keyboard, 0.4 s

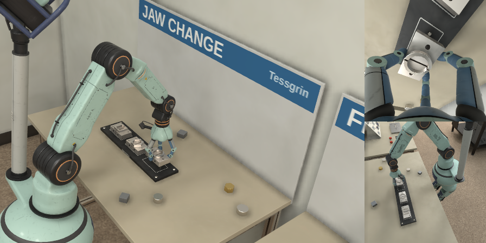R -12 1061 1447, 1 100 0, 79 -1 61, 60, tips 0 -48 147, 28 18 146, -28 18 146. Base. Camera 1128, 4 53 85, 100 -7 0

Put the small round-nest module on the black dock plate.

> a10 f9 w8 x15
